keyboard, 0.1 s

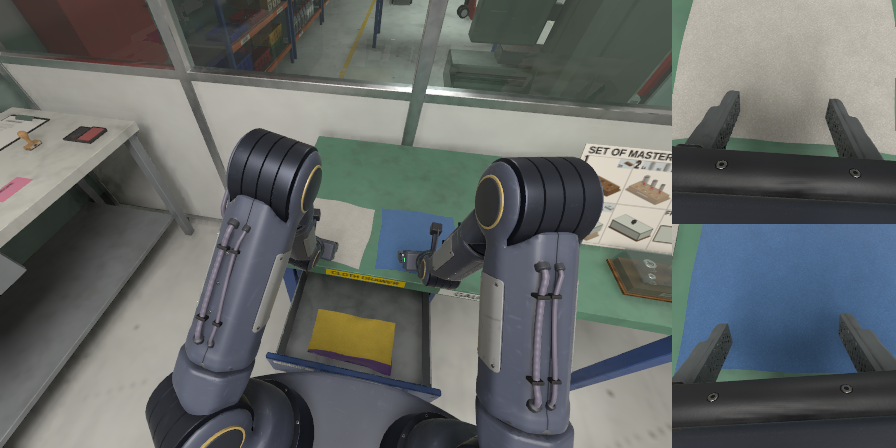R 238 683 451, 8 74 67, 100 -4 -8, 93. L -42 685 497, 16 74 65, 96 4 -28, 75. Base. Head 10 50. Camera 1586, 0 77 64, 100 0 0

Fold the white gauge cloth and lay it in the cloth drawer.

R> a5 r6 w4 k1 q2 l1 x33 L> a2 r6 w4 k1 e3 j1 x31
